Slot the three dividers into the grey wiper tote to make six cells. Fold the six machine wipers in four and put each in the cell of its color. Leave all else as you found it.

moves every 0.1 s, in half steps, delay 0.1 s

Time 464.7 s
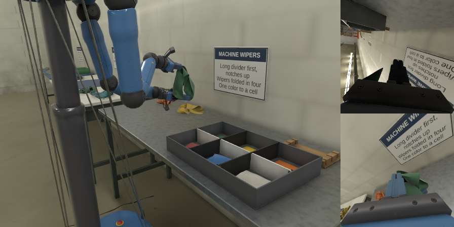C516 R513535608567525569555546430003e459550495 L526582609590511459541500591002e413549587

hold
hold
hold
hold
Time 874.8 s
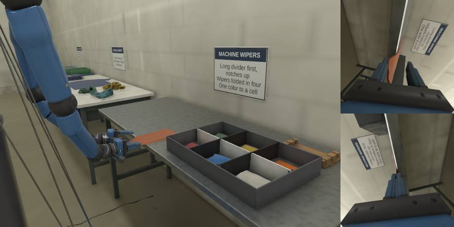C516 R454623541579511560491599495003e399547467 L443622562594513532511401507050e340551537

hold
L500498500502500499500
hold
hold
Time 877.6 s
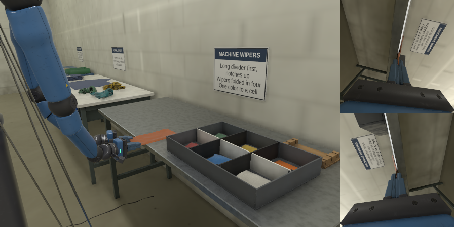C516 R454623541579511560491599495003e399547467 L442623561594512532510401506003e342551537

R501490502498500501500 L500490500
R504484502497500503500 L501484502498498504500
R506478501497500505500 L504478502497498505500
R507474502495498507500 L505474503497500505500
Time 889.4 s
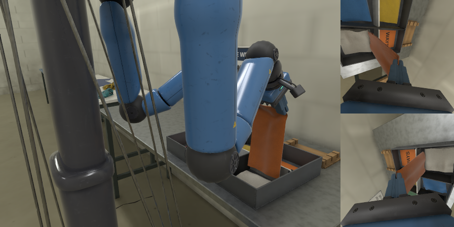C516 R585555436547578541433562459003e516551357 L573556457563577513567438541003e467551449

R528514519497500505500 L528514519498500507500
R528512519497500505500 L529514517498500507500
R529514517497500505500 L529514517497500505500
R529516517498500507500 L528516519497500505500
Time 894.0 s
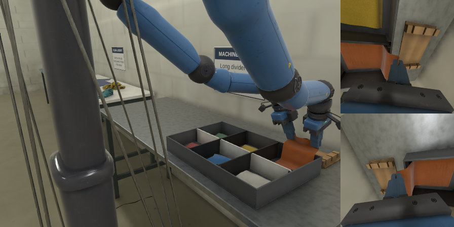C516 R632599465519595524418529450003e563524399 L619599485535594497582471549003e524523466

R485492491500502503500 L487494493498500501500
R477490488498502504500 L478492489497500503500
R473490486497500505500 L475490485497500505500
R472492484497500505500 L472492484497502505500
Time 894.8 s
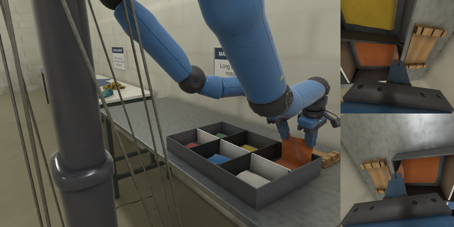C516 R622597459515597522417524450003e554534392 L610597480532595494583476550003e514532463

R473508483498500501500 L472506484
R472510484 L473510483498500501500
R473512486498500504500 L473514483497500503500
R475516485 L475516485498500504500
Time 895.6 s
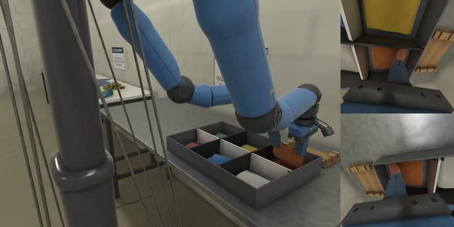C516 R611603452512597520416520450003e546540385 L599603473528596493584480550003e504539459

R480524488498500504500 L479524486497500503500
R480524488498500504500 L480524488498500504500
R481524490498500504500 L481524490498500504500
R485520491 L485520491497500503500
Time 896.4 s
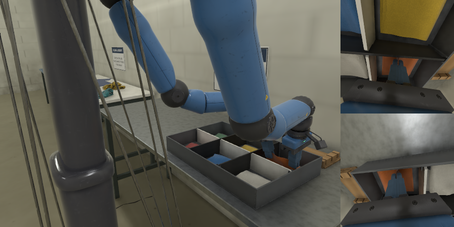C516 R604611448508598517415516449003e543542383 L592611469525596490585484551003e500541458

hold
hold
R499504498 L500502500500500503500
R499508498 L498506501
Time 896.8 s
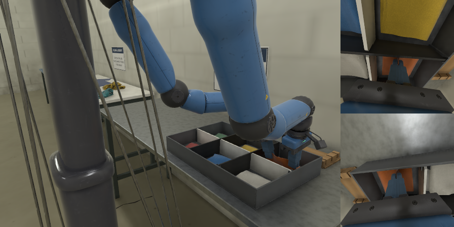C516 R604611448508598517415516449003e543542383 L592611469524596490585484551003e501541458

R499510498 L497508500
R499508498 L497510500
R497510500500500503500 L497510500
R497512500 L499508498498500501500
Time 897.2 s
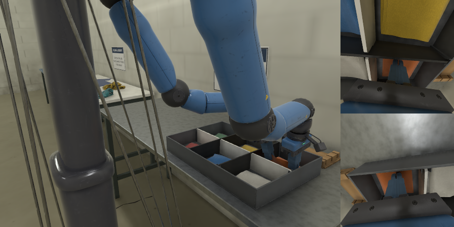C516 R604613448508598517415515449003e543542383 L592614469524597490585485551003e501541458

R499510498 L499508498
R499510498 L497510500
R497510497 L496510498501500502500
R499510498 L496508498
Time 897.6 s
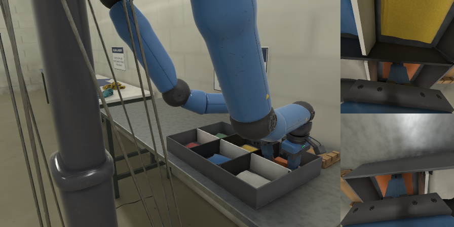C516 R604616448507598517415515449003e543542383 L591616469523597489585486551003e502540458

R499510498498500501500 L499506498498500501500
L500506500498500501500
L500502500
hold
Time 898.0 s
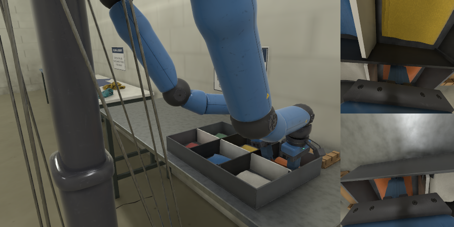C516 R603617448506598516415514449003e544541384 L591617468522597489585486551003e502540458

hold
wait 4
L497500500
hold
hold
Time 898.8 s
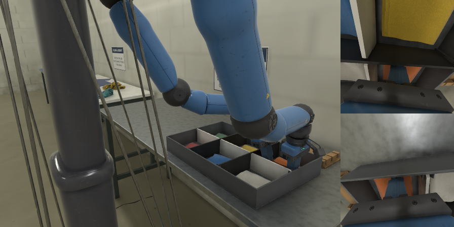C516 R603617448506598516415514449003e544542384 L591617468522597489585486551003e502540458

hold
R500500500500500500514 L500502500500500500514
hold
L500500500
hold
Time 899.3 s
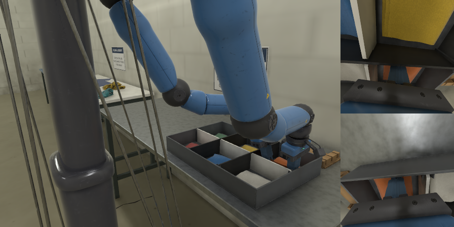C516 R603617448506598516415514449005e544542384 L591617468522597489585486551014e502540458

hold
hold
hold
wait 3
R499496498 L500496500
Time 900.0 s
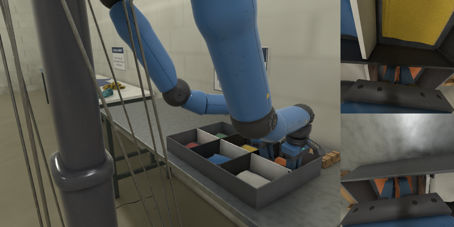C516 R603617448506598516415514449017e544541384 L591617468522597489585486551017e502540458

R497490500 L499490498
R496482498 L496484498
R495476497502500499500 L496476498502500499500
R493468495 L495468497
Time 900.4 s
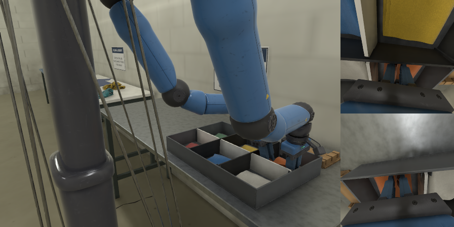C516 R603614448507598517415514449017e542542382 L590615468522597489585486551017e500541458

R493460495500498497500 L493462495502500499500
R493458495500498497500 L493458495500500497500
R493458495502500496500 L493456498502500496500
R493456495 L493458501502500496500
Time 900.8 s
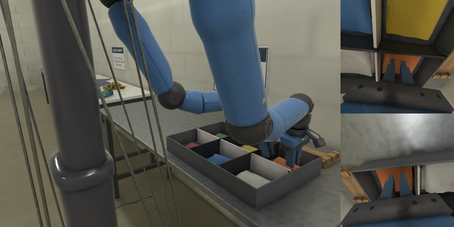C516 R602606446509598517416516449017e539544380 L589606467524597490585484551017e496543456

R494458492502500496500 L490460503503500497500
R495462494505500496500 L487460506502500496500
R495464491506500498500 L482464510503500495500
R494466489506498498500 L479466515503500495500
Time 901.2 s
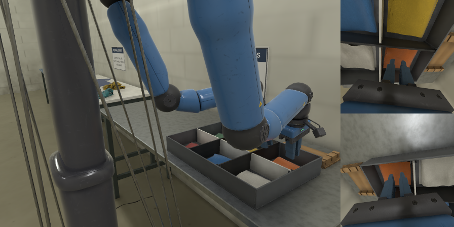C516 R600597445512597520416520450017e536546377 L586597468527596492584480550017e492545456

R494468489507498497500 L478468518503500495500
R494470487507500497500 L477470519503500495500
R494468487507500497500 L475470520503500495500
R494468489507498497500 L478468520503500495500
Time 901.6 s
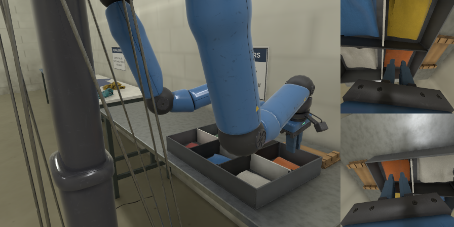C516 R599590442514596526417525450017e533547373 L581590472531595495583475550017e486547456

R494470489506498495500 L477468519503500495500
R496470488506500495500 L475468520503502495500
R494468487506500498500 L475470520503502495500
R494470489506498498500 L478472518503500495500
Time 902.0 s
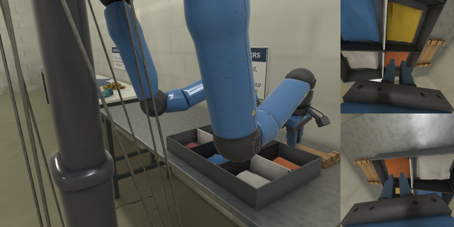C516 R598583440517594531418531451017e531548370 L576583477535593497582470549017e481548455

R495476491506498498500 L481476515503500495500
R497482493504500499500 L484482513
R498486494503500497500 L489486509502500499500
R500490497 L494490505
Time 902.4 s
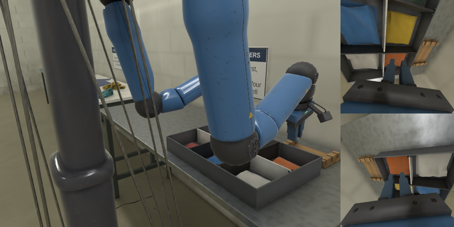C516 R597578438518592534419534452017e529549368 L572578480539592499581467548017e478549455

hold
hold
hold
R495490497502500496540 L496490498503498497540
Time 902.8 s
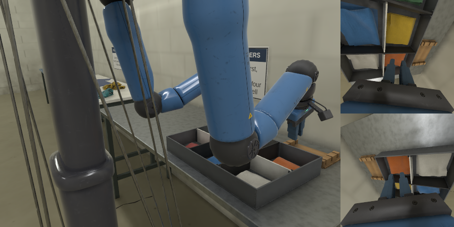C516 R597577438518592535419534452017e529549368 L572577481539592499581466548017e478549455

R489478493504502492540 L489476496507498492540
R483464488504502489540 L481464492510498490540
R480452485506502485540 L474454490513498487540
R475442482506504479540 L470442488516496485540
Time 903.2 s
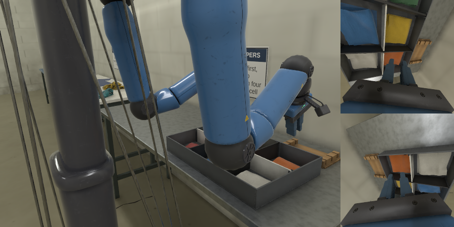C516 R594570435527589538422543454034e524550364 L568570479545589506578457546035e472550453

R470432478507504477540 L466432487517496483540
R468428477505504475540 L463426486519496482540
R471428477507504477532 L464428488519496482530
R475436482508504478500 L470438488517496483500
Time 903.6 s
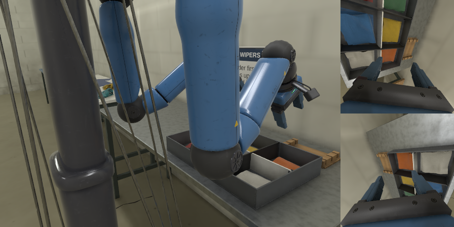C516 R587554430544580541430559459091e516551357 L560554476557580520569441542093e462551449

R480448485506504482500 L477448490514496486500
R486464489503502487500 L482462494510498490500
R491474492502500490500 L486474496507500492500
R495486497 L493486498
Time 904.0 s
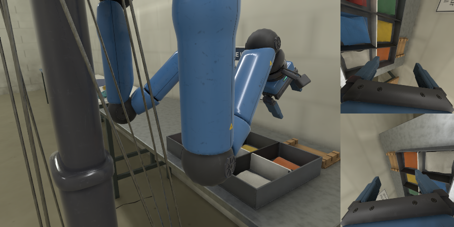C516 R584545428553573543437568462094e513551353 L555545475563573527563432537094e456551448

hold
hold
hold
hold
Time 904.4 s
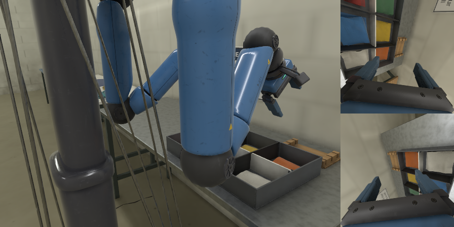C516 R584544427553573543437568462094e513551353 L555545475563572527563431537094e456551448

B499501500
B492501500
B479500500
B465499500
B453499500
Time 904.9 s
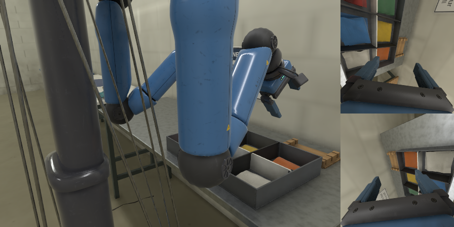C516 R580545426553574542436567462094e506551349 L552545473563573527563432538094e449551444

R486492489 B445500500
B441500500
B443499500
B449499500
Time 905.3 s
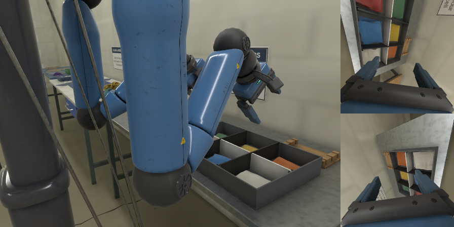C516 R557544411553573543437568463094e484551336 L528544459563572527562431537094e427551431

B458500500
B470500500
B484500500
hold
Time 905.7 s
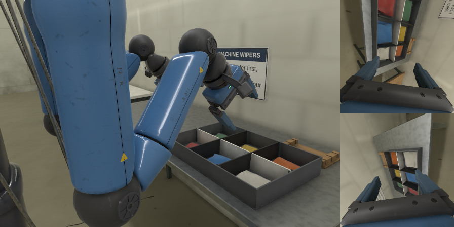C516 R542544403554573543437568463094e471551329 L513544450564572527562431537094e414551424

L509504505
hold
hold
hold
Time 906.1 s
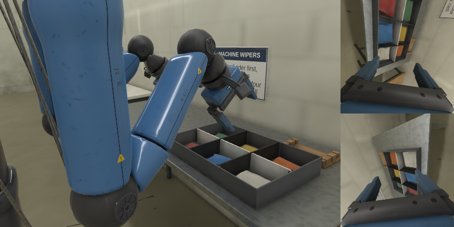C516 R543545404553573543437568462094e472551329 L515545451563573527563432537094e415551424

hold
hold
hold
hold
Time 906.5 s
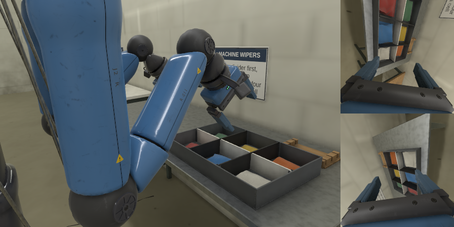C516 R542544403553573543437568462094e472551329 L514544450563572527562431537094e415551424

hold
hold
hold
hold
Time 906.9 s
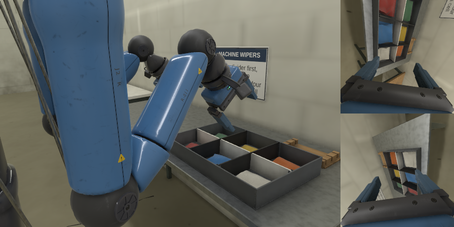C516 R543545403553573543437568462094e472551329 L515545451563573527563432537094e415551424

hold
hold
hold
hold
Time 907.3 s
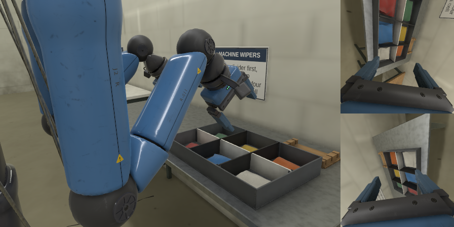C516 R542544403553573543437568462094e472551329 L514544450563572527563431537094e415551424

hold
hold
hold
hold
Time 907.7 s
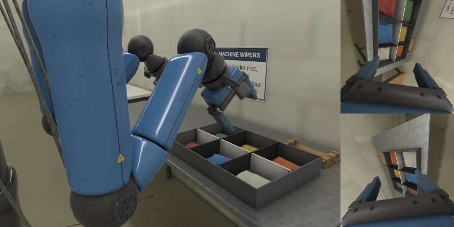C516 R542545403553573543437568462094e472551329 L514545450563573527563431537094e415551424

hold
hold
hold
hold
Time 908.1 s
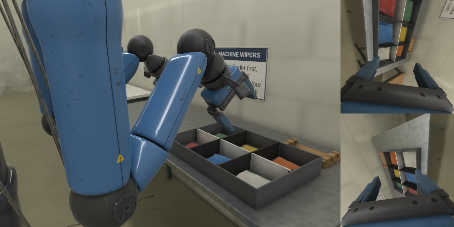C516 R542544403553573543437568462094e472551329 L514544450563573527563431537094e415551424

done
